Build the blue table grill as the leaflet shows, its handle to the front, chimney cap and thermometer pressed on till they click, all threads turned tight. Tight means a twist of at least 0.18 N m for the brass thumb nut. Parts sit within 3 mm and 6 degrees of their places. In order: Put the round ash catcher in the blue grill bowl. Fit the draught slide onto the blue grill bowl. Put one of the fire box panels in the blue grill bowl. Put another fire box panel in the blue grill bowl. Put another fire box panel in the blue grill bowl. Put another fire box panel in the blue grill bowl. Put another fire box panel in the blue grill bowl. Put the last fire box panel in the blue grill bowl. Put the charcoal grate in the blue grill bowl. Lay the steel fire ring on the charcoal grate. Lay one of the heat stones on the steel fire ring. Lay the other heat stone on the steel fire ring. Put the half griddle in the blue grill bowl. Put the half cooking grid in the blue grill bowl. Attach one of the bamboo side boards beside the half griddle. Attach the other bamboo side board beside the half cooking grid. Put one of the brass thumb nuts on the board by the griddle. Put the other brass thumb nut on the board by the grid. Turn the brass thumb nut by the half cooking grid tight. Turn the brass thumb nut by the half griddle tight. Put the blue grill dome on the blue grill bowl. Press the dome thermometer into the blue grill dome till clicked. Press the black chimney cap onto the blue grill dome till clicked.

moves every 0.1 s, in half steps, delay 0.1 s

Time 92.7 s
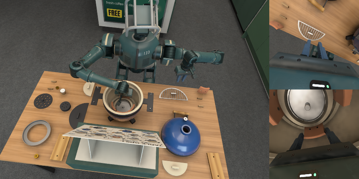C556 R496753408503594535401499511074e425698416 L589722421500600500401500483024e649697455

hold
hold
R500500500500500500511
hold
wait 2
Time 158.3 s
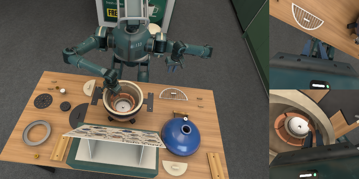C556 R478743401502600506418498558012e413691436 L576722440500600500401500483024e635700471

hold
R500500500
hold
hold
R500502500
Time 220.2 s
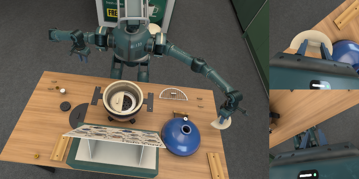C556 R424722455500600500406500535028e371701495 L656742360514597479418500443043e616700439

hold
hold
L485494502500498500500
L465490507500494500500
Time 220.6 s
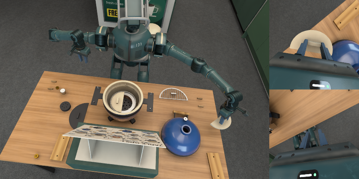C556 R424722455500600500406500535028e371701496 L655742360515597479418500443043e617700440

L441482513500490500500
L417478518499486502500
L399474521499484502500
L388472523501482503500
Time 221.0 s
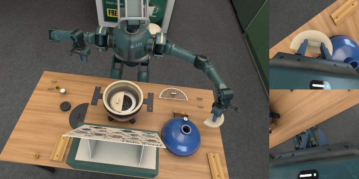C556 R424722455500600500406500535028e371701496 L641739363517597480423500436043e623700446

L388472523502482501500
L386470522500482500500
L383472523499480502500
L385476524501480503500
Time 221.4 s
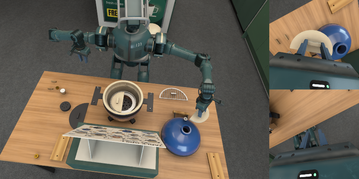C556 R424722455500600500406500535028e371701496 L616733368520596482433500426043e624699448

L386478522502482501500e474480473
L383478523502482501500e467476469
L383478523500480500500e462478466
L384480521499480502500e456470464
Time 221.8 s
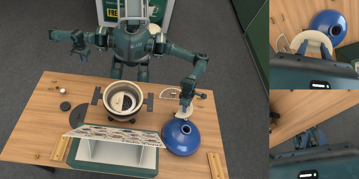C556 R424722455500600500406500535028e371701496 L588727374523596486446500416043e617694441

L384480521501482503500e450454467
L388480523502482501500e442444472
L388480523500480500500e434442474
L385480524500480500500e426442476
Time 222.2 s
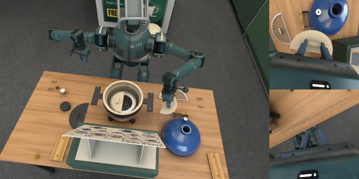C556 R424722455500600500406500535028e371701496 L566724378524596489457500410043e608686436

L385480524499482502500e420448478
L389482522499482502500e420462478
L392488521502482501500e415466482
L399492521500482500500e414466488
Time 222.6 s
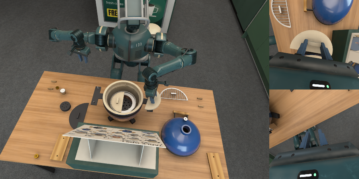C556 R424722455500600500406500535028e371701496 L541720383525596492471500404043e590675431

L404496519500484500500e419478491
L409498520500486500500
L417508518500486500500
L423520515499488502500
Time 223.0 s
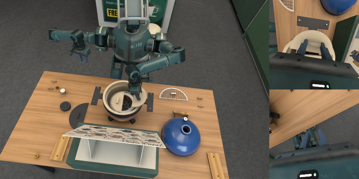C556 R424722455500600500406500535028e371701496 L517720388527596496484500401043e568670427

L434542512499490502500
L452560511500492500500
L470568507500494500500
L485564502
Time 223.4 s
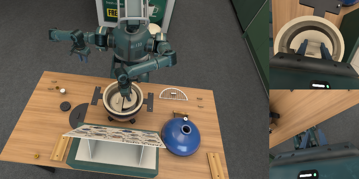C556 R424722455500600500406500535028e371701496 L507730390527596497490500400043e560674425

L496544500
L499526502
L500510500
hold
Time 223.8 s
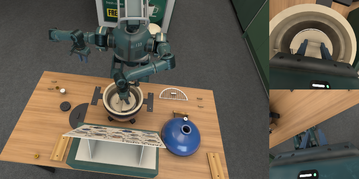C556 R424722455500600500406500535028e371701496 L505739390527596497491500400043e559678423

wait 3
L500500500
L500504500503500499500
L502508501
L502508501501498498500
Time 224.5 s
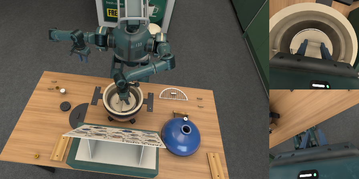C556 R424722455500600500406500535028e371701496 L505740390527596498491501400043e558680422

L500508500501498498500
L500508500
L500508500
L500506500
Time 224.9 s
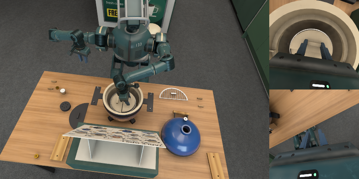C556 R424722455500600500406500535028e371701496 L506742390528596499492502400043e558680422

L500508500
L500508500
L500508500
L500508500
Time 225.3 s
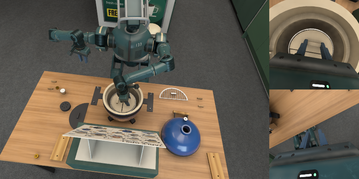C556 R424722455500600500406500535028e371701496 L506744390528596499492501400043e558681421

L499506502e499496502
hold
hold
hold
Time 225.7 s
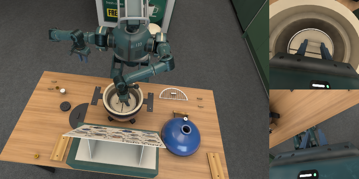C556 R424722455500600500406500535028e371701496 L506745390528596498492500400043e558681422

L500498500500500500500
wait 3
L500500500500500500515
hold
hold
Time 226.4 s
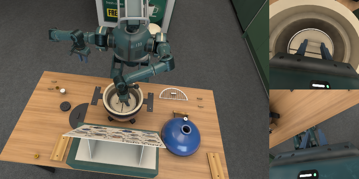C556 R424722455500600500406500535028e371701496 L506745390528596498492500400049e558681422

hold
hold
hold
R500506488500498500506 L500496500
R498514473 L500488500502500501500
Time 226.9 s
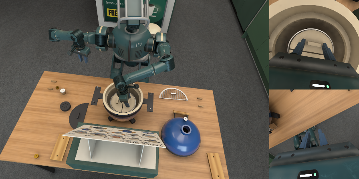C556 R424722455500600500406500535028e371701496 L506745390528596498492500400058e558681422

R495526450500496500500 L500474500
R493534430500492500500 L503460502502502501500
R492542413500490500500 L510446506502506501500
R491546403498490499500 L521440512501510503500
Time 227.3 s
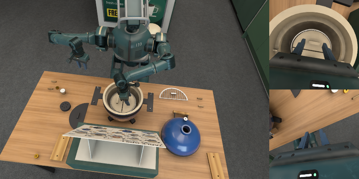C556 R423728442500600501405500531034e372701491 L506738390527596499491501400058e558679423

R491550399498490499500 L538440525501520503500
R490550401497490501500e515502448 L553448536501530505500
R490550401497490501500e519500446 L568462546502536508500
R490548401497490501500e522502443 L581476556502542508500
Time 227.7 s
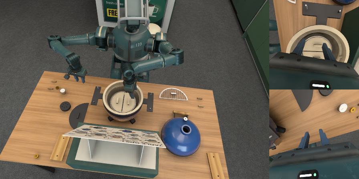C556 R420741418500600501403500523034e376702476 L518725398521598494469501405058e576671428

R490548401499490502500 L587488562505546508500
R489550398499490502500 L592496565506550509500
R491550399498490499500 L592498565506550509500e617526554
R491548403498490499500 L592498565508550507500e610532562
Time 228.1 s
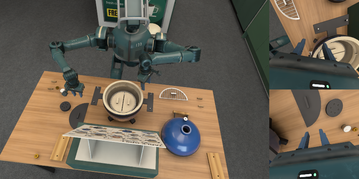C556 R418751399500600501401500516034e381704465 L535723410513599491441500420058e596673435

R489544409497492501500 L592498567509550505500e604542567
R493540419497492501500 L592500567510550506500e596552574
R496530441 L592498567511550504500e587558580
R497518463497496501500 L593498566510548503500e575560585
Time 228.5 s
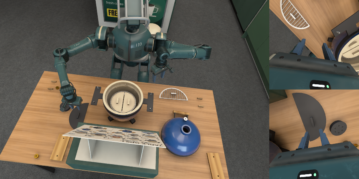C556 R416761380500600501400500510034e392707450 L558722427503600494412500452058e624686454

R499506483 L587498564510546503500
L578498556511542502500
L557498541509530501500
L536500526505518499500
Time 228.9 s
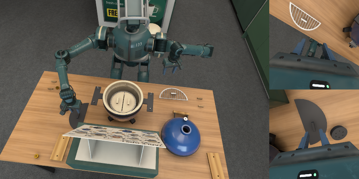C556 R416762377500600500400500508034e393708449 L573722438500600499403499478058e633696468

L518500513503510499500
hold
hold
hold
